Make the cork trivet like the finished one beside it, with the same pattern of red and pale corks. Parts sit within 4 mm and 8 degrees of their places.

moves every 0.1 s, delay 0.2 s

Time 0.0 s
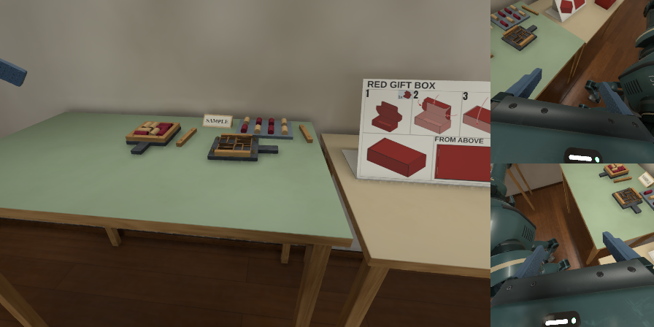C531 R562510291426562526526490596110e633541252 L439515309574561528533503406110e370537252 E493531

hold
R500497500 L500497500
R500490500e500490499 L500490500e500491500
R500482500e500482500 L500482500e500482500
R500477500e500477500 L500477500e500477500
R500477500e500477499 L500477500e500478501
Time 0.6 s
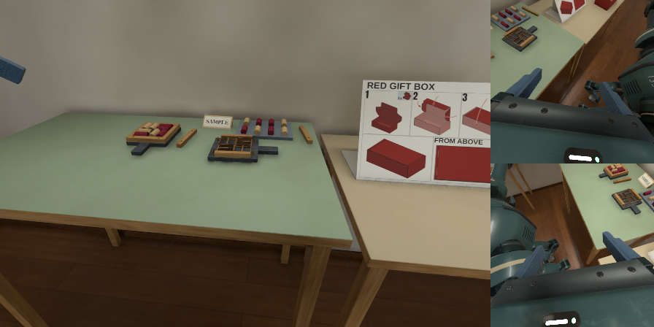C531 R562510291426562526526490596110e633541251 L439514309574561528533503406110e370538253 E493531

R500481500e500482503 L500481500e499479499
R500489500e500491504 L500489500e499486497
Re500498503
hold
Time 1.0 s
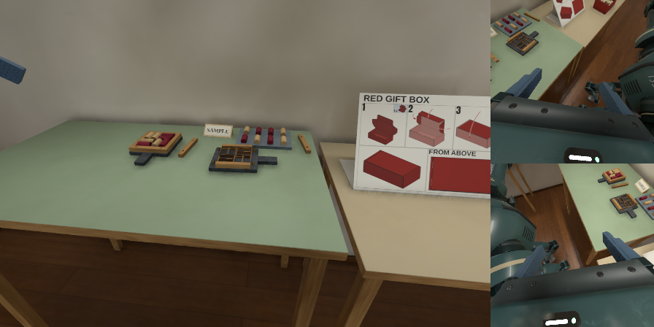C531 R562510291426562526526490596110e633541251 L439514309574561528533503406110e370538253 E493531

hold
R500499500 B500500499
B502500493
B506500483
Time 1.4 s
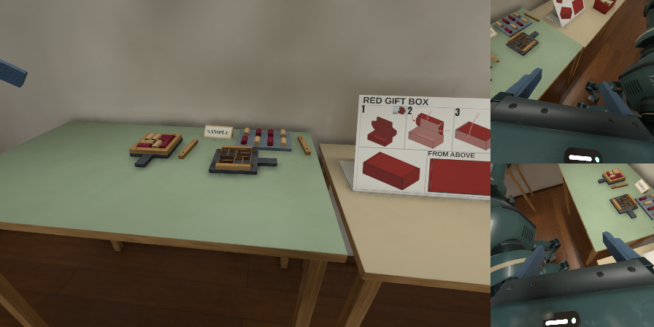C531 R562511291426562526526490596110e633541252 L439515309574561528533503406110e370537252 E493531

B510501470
B513501459
B516501448
B519500439
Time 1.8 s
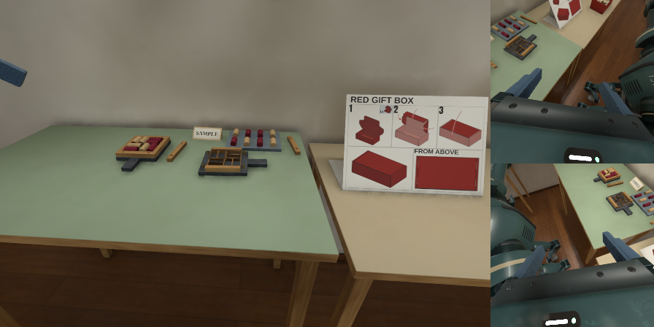C531 R562510291426562526526490596110e633541253 L439515309574561528533503406110e370537249 E493531

B522501431
B524501425
B525501421
B525500419
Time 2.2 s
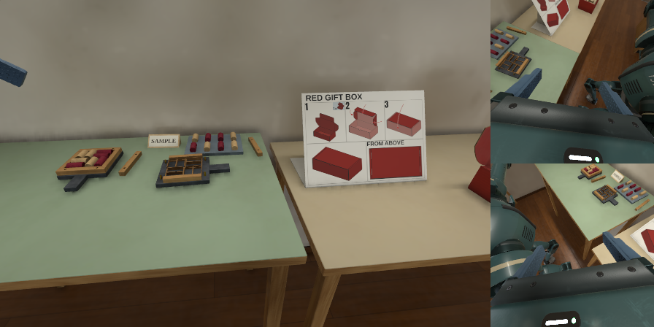C531 R562510291426562526526490596110e633541254 L439515309574561528533503406110e369537247 E493531

B525500418
B525500420
B524500423
B523500429
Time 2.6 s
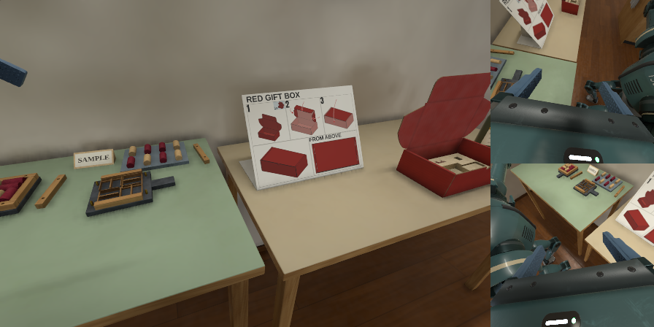C531 R562510291426562526526490596110e632541255 L439515309574561528533503406110e369537247 E493531

B521501435
B518501444
B514501453
B511500464
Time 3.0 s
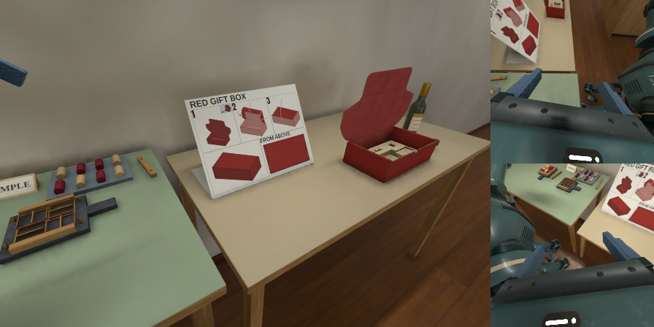C531 R562510291426562526526490596110e633541254 L439515309574562528533503406110e370537248 E493531

B507500476
B504500488
hold
hold
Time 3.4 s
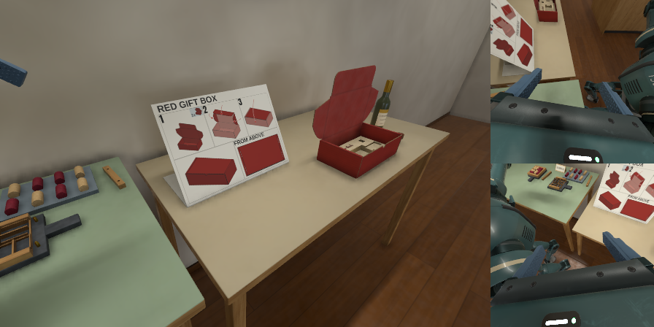C531 R562510291426562526526490596110e633541252 L439515309574562528533503406110e370537252 E493531

hold
hold
hold
E512501
E538503
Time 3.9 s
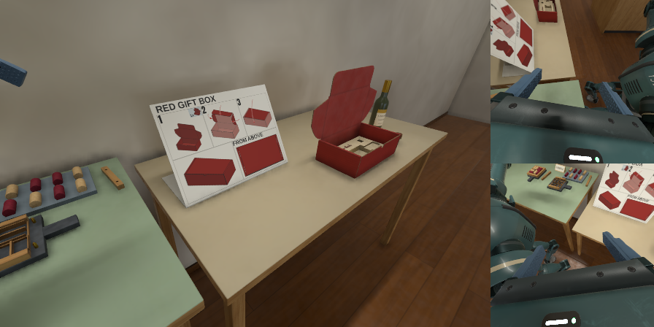C531 R562510291426562526526490596110e633541252 L439515309574561528533503406110e370537252 E493531

E573505
E603507
E621508
E620509
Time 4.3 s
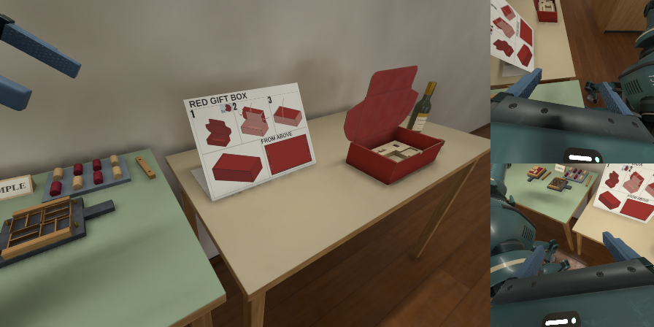C532 R572510279432562539542490590110e635541229 L454515318578561515516503401110e376536274 E503532

E600507
E565505
hold
hold
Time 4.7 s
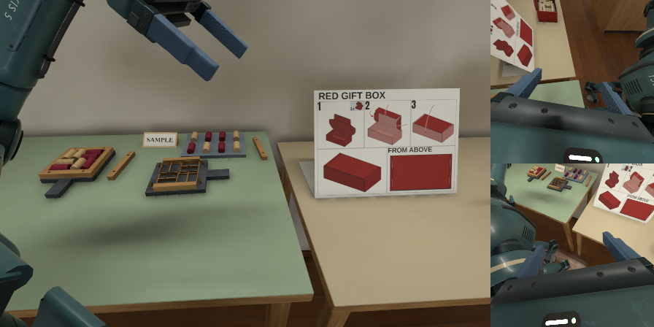C534 R588509241457562566579490561110e621540167 L500514330576561478469503405110e411536326 E530534

hold
hold
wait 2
L501503503500498500460
L503507507500495500460
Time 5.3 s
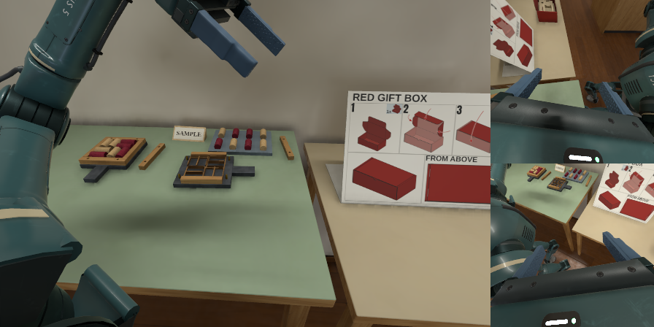C534 R588509235462562569583490555110e616540158 L508514330574561472462503407110e419535333 E534534

L505513514500490500460
L508518520500486501460
L510523525500482501460
L511525527500481501460
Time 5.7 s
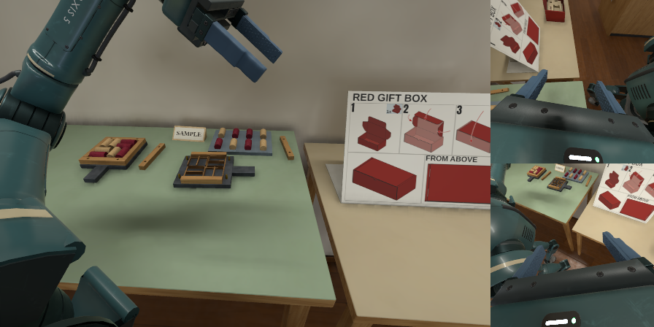C534 R588509235462562569583490555110e616540158 L509517334576562479472503404086e417536332 E534534

L510526528500480501460
L510526528500480501500
L511526527500480500500
L511525528500480500500
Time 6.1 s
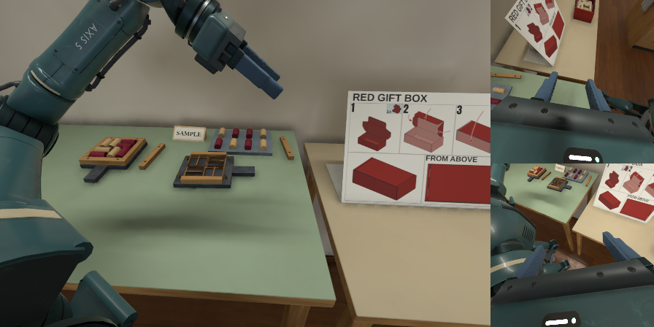C534 R588509235462562569583490555110e616540158 L514528345578563501499502400050e414539330 E534534

L510525528499480501500
L510525528499480501500
L511525528500480501500
L511525528500480500500
